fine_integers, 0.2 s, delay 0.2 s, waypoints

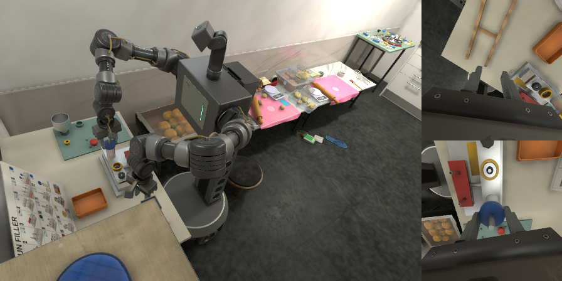R 511 -76 190, 0 0 -100, 98 18 0, 50. L 487 253 202, 0 0 -100, 43 -90 0, 41. Base. Camera 684 779 1118, -48 -52 -71, -83 53 17
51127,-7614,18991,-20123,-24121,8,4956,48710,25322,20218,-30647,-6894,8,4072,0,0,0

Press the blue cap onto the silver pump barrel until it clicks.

51132,-7601,18157,-20195,-24108,13,3957,48726,25341,20214,-30607,-6913,66,4072,16,0,2
